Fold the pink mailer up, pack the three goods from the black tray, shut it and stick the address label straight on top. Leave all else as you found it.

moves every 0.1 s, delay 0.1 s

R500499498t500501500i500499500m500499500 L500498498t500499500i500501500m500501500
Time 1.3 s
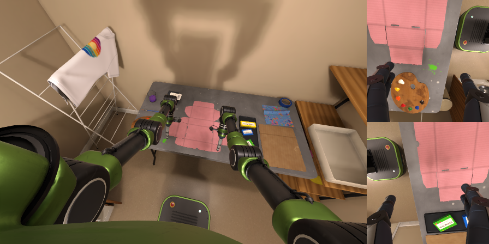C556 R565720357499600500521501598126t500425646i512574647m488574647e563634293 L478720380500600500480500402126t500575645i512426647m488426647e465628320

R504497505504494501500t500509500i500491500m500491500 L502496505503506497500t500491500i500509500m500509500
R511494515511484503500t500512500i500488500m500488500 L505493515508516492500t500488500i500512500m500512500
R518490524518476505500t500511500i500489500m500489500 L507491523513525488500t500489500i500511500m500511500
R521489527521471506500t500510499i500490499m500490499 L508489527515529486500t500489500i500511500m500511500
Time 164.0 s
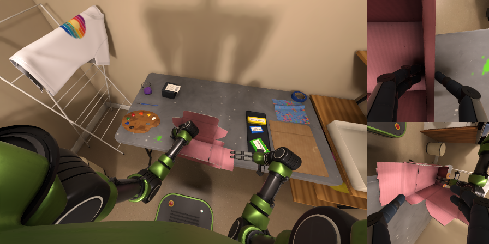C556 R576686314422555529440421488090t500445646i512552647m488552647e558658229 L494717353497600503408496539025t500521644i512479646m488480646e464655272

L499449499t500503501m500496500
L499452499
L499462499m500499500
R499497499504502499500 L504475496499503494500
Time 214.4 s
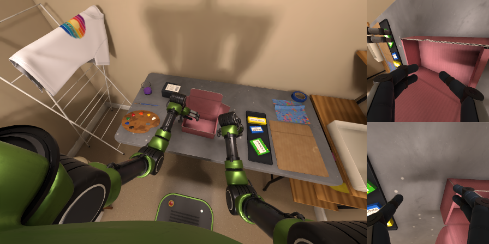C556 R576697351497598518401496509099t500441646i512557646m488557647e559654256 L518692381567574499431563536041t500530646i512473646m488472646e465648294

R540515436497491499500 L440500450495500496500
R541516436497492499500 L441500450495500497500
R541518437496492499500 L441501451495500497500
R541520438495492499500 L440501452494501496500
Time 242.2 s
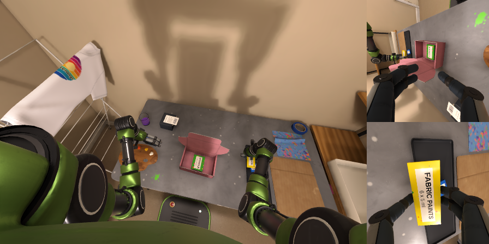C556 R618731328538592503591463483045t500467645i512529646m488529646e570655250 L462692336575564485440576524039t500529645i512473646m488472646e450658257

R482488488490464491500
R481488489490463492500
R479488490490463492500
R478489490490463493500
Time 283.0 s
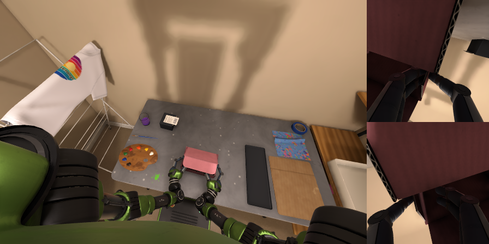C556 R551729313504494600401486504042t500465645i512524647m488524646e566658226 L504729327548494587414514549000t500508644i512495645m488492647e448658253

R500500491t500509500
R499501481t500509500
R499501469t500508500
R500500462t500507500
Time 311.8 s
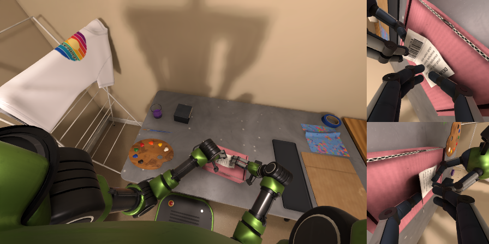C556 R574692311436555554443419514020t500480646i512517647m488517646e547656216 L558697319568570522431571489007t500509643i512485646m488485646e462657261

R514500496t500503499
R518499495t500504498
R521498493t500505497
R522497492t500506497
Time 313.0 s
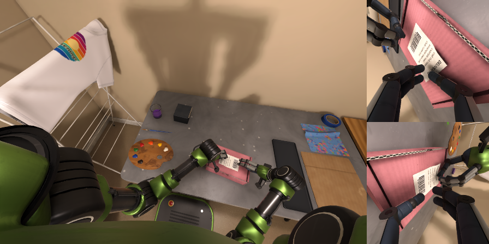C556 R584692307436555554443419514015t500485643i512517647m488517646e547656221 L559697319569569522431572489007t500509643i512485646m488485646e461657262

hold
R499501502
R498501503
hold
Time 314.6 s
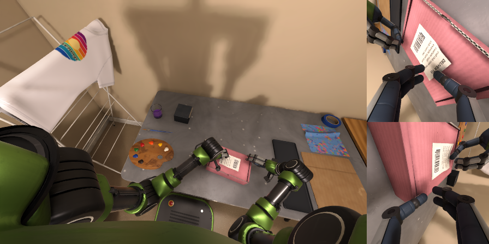C556 R600697315437555554442420514009t500491642i512517647m488517646e560658233 L561695320568570521430571489019t500521646i512485646m488485646e464657264

Rt500484506 L521513508t500525503
Rt500482506 L527513501t500524503
Rt500479507 L534513491t500523503
Rt500477507 L540513485t500522503
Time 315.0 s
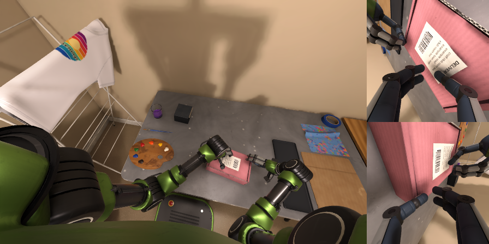C556 R600697315437556554442420514009t500492642i512517647m488517646e560658233 L567694321568571520430570489019t500521646i512485646m488485646e470656267

Rt500475507 L543513483t500520504
R498509503t500474507 L542513483t500520504
Rt500472506 L536513484t500519504
Rt500470506 L528512485t500519504
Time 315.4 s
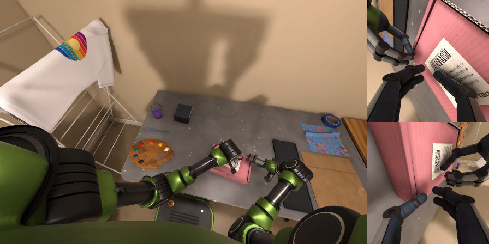C556 R600696315437556554442420515010t500490643i512517647m488517646e560658233 L580695316568571521430570490018t500520646i512485646m488485646e478654269

Rt500469506 L515512482t500518504
Rt500467506 L503511479
Rt500466506 L495511475499501500500t500517504
Rt500464506 L490510475
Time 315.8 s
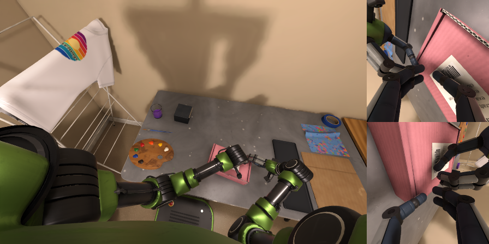C556 R600696315437556554442420515011t500489643i512517647m488517646e560658232 L585695310568570521430571490016t500518646i512485646m488485646e481653268

Rt500462506 L484510483t500518504
Rt500461505 L478509495t500518504
Rt500460505 L469509506
L463508514t500518504
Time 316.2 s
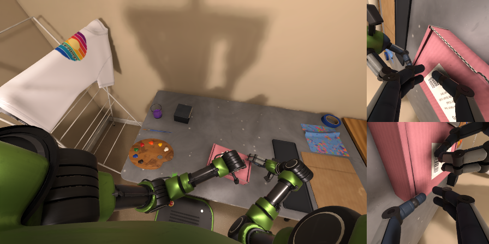C556 R600696315437556554442420515013t500488644i512517647m488517646e560658233 L580695305569570520430571490014t500516646i512485646m488485646e476655265

L458509518
L458508519
L461508518
R499511503 L467507516t500518503
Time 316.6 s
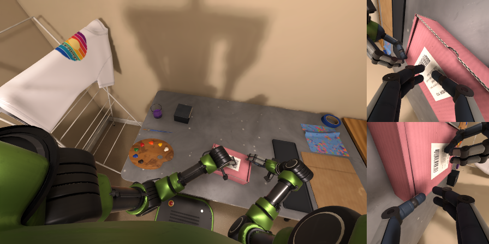C556 R600696315437556554442420514013t500487644i512517647m488517646e560658233 L567696310569570520431571490014t500516646i512485646m488485646e467657263

R499505503 L478502511
R499498503 L488496507
R500491503 L496489504
R500486502 L498485502t500514502
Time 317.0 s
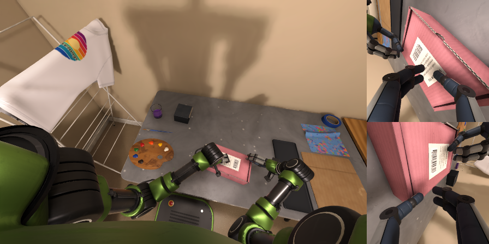C556 R599694315436555553442420515019t500481646i512517647m488517646e560658232 L560694312568570520430571490019t500521647i512485646m488485646e461657260

R501489501t500471502 L499488501t500508501
Rt500479501 L500492500t500499499
Rt500487500 Lt500488497
Rt500493500 Lt500486497
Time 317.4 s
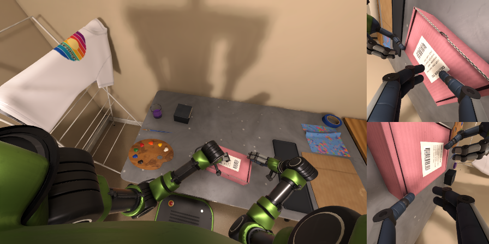C556 R599690315436555554443419514036t500464649i512517647m488517646e560658232 L559690312568571520430570490028t500530648i512485646m488485646e461657260

Rt500497500 Lt500488497
Rt500501500 Lt500494499
Rt500503499
Rt500500498i500506500m500505500 Lt500502500i500497500m500498500
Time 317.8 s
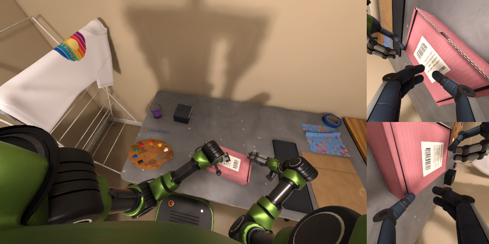C556 R599690315436555554443419514035t500466649i512517647m488517646e560658232 L559690312568571520430570490015t500517646i512485646m488485646e461657260

R501495497500502499500t500492497i500514500m500514500 L496495501t500510500i500489500m500489500
R505486496500505499500t500495498i500516500m500516500 L491488503t500519500i500481500m500481500
R513476493500508500500t500499499 L480480507
R521468489500510500500 L467475512
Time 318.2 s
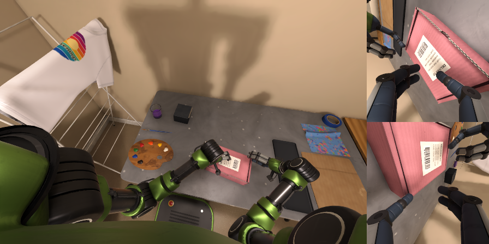C556 R600688314438555556443420516052t500461646i512530647m488530647e559658231 L557688313568571520430570490039t500529646i512473646m488473647e461657260

R528465486500511500500t500503500 L455476518
R532466484500511500500 L447481522
R530472486500509500500 L449487520
R524479489500507500500 L457491516
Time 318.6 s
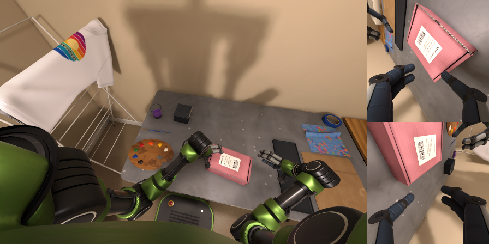C556 R610677310445555563446419523053t500464646i512534647m488534646e561658233 L543681319568571519430570490053t500536646i512466646m488466647e456658258

R514488492500504500500 L472494510
R507494496 L485497505
hold
R500499499
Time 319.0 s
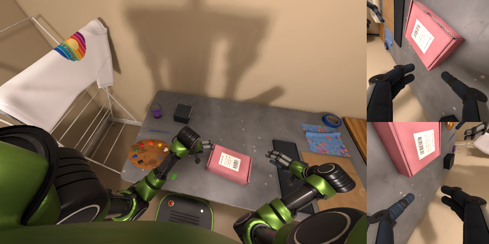C556 R615673307449555566447419526053t500464646i512534647m488534646e564658234 L533679322568571519430570490053t500536646i512466646m488466647e452658255

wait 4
R499499498
R499499497
hold
hold
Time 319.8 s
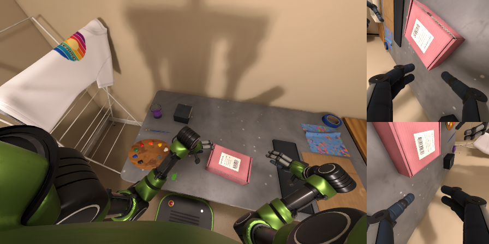C556 R615673307449555566447419526053t500464646i512534647m488534646e564658234 L533679322568571520430570490053t500536646i512466646m488466647e452658255

hold
hold
hold
hold
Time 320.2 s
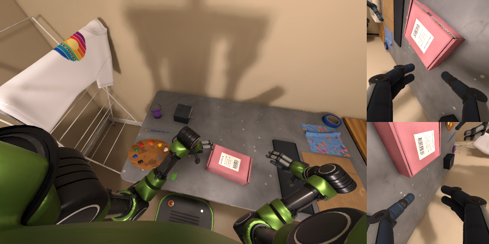C556 R615672307449555566447419526053t500464646i512534647m488534646e564658234 L533679322568571520430570490053t500536646i512466646m488466647e452658255

hold
hold
hold
hold
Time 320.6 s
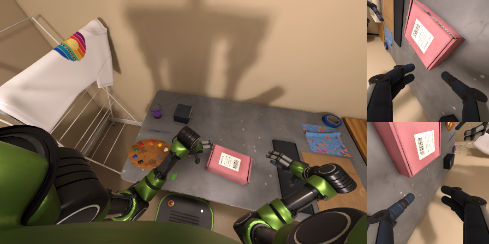C556 R615673307449555566447419526053t500464646i512534647m488534646e564658234 L533679322568571520430570490053t500536646i512466646m488466647e452658255

done
